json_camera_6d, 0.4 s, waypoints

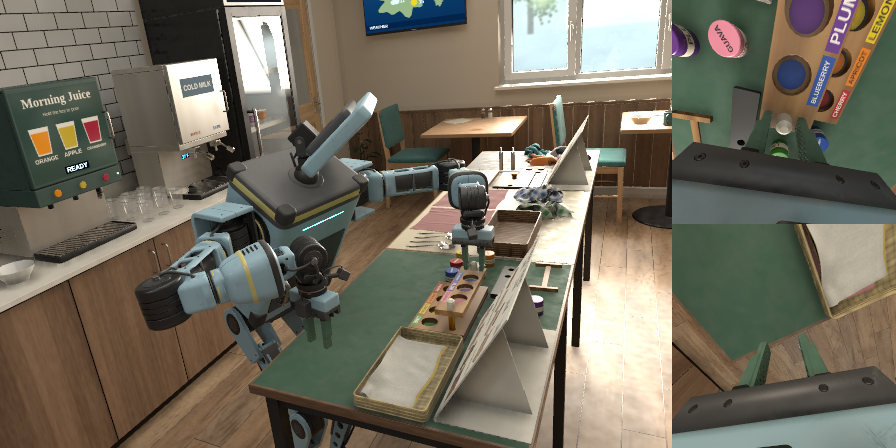R -38 261 1201, 11 94 33, 74 14 -65, 41. L 403 122 1547, 11 94 34, -88 -6 47, 34. Base. Camera 769, -12 -94 -33
{"right": {"position": [-0.038, 0.261, 1.201], "rotation": [0.659, -0.316, 0.683, 0.745, 0.144, -0.652], "gripper": 0.041}, "left": {"position": [0.403, 0.122, 1.547], "rotation": [-0.458, 0.349, -0.818, -0.882, -0.061, 0.468], "gripper": 0.034}, "base": [0.000, 0.000, 0.000]}

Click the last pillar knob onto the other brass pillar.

{"right": {"position": [-0.037, 0.261, 1.201], "rotation": [0.658, -0.319, 0.682, 0.744, 0.135, -0.654], "gripper": 0.041}, "left": {"position": [0.403, 0.118, 1.546], "rotation": [-0.464, 0.348, -0.815, -0.879, -0.068, 0.472], "gripper": 0.040}, "base": [0.000, 0.000, 0.000]}
